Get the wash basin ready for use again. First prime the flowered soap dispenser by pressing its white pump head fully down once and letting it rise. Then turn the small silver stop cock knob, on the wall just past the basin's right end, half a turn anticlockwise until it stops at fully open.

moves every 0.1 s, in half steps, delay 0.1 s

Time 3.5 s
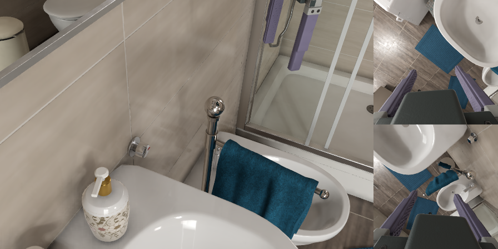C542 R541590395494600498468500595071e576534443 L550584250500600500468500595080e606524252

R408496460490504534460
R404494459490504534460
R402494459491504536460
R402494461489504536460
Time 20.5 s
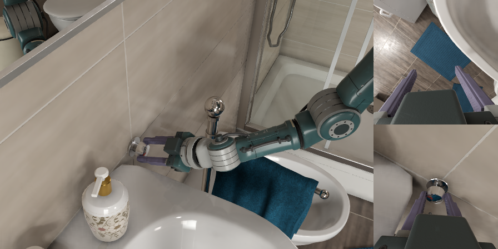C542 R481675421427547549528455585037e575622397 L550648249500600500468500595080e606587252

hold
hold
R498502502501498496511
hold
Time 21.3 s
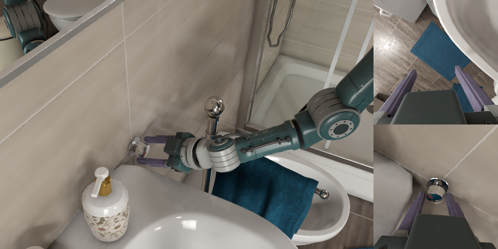C542 R481675422427547549527454585047e575622397 L550648250500600500468500595080e606587252

hold
hold
R509494493494500503500
R528484482485500508500
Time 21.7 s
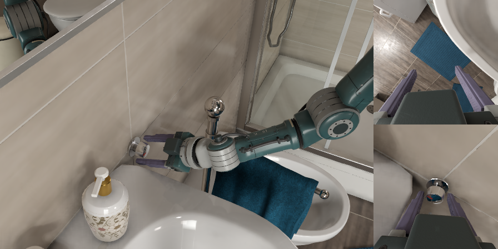C542 R481675422426547549526454585048e574622397 L550648250500600500468500595080e606587252

R549472475471502512500
R565458475459508514500
R571448476452512515500
R579442473444514516500
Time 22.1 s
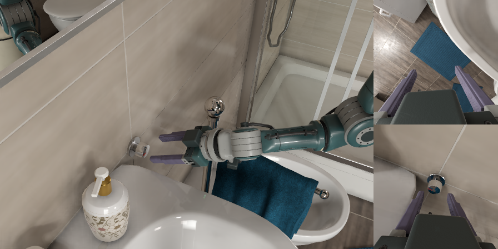C542 R492668417424551540533477592048e589626397 L550648250500600500468500595080e606587252

R575444474446514516500
R546464484467510511500
R517486494486504504500
hold
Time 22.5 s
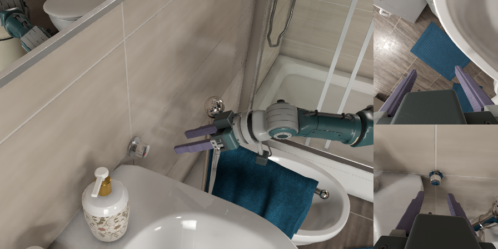C542 R504658412422555529540508591048e606627397 L550648250500600500468500595080e606587252

hold
hold
hold
hold
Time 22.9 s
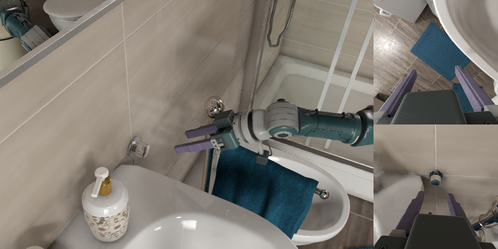C542 R504658412422556529540509591048e606627397 L550648250500600500468500595080e606587252

hold
hold
hold
hold
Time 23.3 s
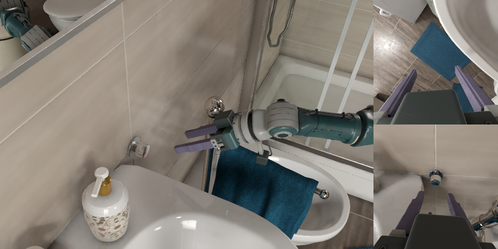C542 R504658412422556529540509591048e606627397 L550648250500600500468500595080e606587252

hold
hold
hold
hold
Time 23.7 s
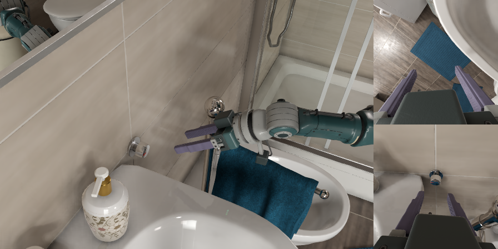C542 R504658412422556529540509591048e606627397 L550648250500600500468500595080e606587252

hold
hold
hold
hold
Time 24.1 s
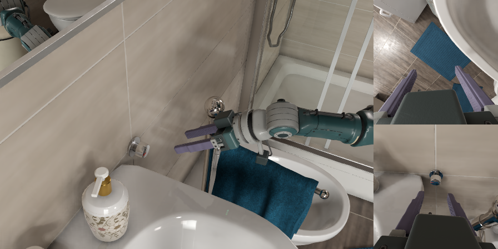C542 R504658412422556529540509591048e606627397 L550648250500600500468500595080e606587252

done
